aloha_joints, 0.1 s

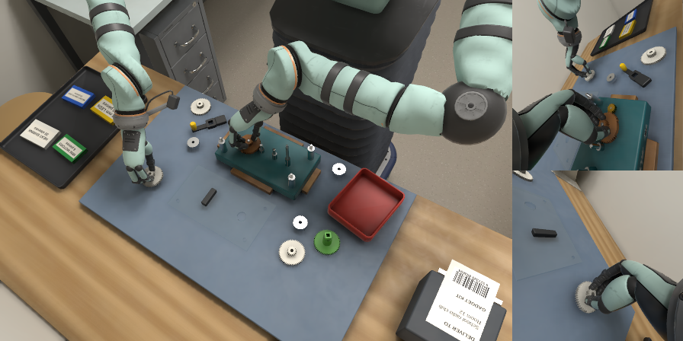R joints 64 52 -82 86 61 -41 55, 558 -185 864, 0 0 -100, 92 39 0, 7, tips 14 29 104, 19 49 105, 4 48 105. L joints 60 28 -79 109 49 -81 88, 392 -40 882, 0 1 -100, -83 56 0, 10, tips 13 -27 104, 18 -50 105, 3 -50 104. Torso joints 312. Base. Camera 734 285 1558, -37 -34 -86, -55 83 -10
[1.050, 0.495, -1.373, 1.904, 0.858, -1.413, 1.542, 0.12, 0.013, -0.027, 0.104, 0.018, -0.050, 0.105, 0.003, -0.050, 0.104, 1.122, 0.911, -1.437, 1.503, 1.072, -0.707, 0.958, 0.09, 0.014, 0.029, 0.104, 0.019, 0.049, 0.105, 0.004, 0.048, 0.105, 0.312, 0.000, 0.000, 0.000]

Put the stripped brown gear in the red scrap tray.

[1.050, 0.496, -1.373, 1.904, 0.859, -1.413, 1.541, 0.00, 0.014, -0.034, 0.102, 0.017, -0.045, 0.103, 0.003, -0.049, 0.104, 1.123, 0.911, -1.437, 1.501, 1.073, -0.706, 0.956, 0.00, 0.016, 0.044, 0.099, 0.018, 0.040, 0.101, 0.004, 0.043, 0.103, 0.312, 0.000, 0.000, 0.000]
